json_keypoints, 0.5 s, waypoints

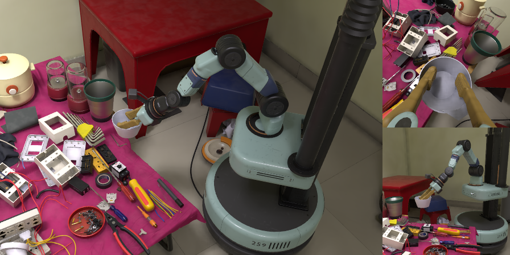R 487 59 451, 73 -12 -67, -16 -99 -1, 42. Camera 163 1020 1391, 9 -72 -69, -98 -19 8
{"arm": {"points": [398.9, 72.6, 531.7, 492.0, 89.3, 451.7, 481.9, 28.1, 451.2]}}

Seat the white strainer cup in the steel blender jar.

{"arm": {"points": [472.8, 13.8, 570.8, 568.0, 20.0, 490.8, 549.1, -43.4, 490.8]}}
